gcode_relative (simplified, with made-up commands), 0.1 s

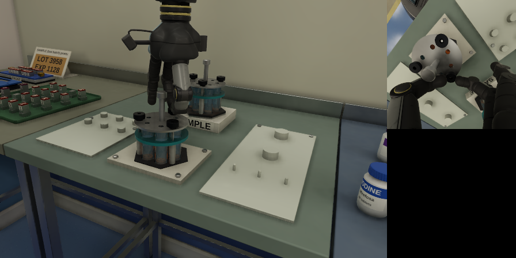R 459 -301 98, 0 0 -100, 86 50 0, 16, tips 0 -22 157, 30 95 176, 0 18 159, -30 95 177. Camera -119 -462 295, 91 18 -37, 21 -98 4

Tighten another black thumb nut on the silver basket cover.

G91 G1 X0.0 Y0.0 Z0.0 A0.0 B0.0 C0.0 S0.7
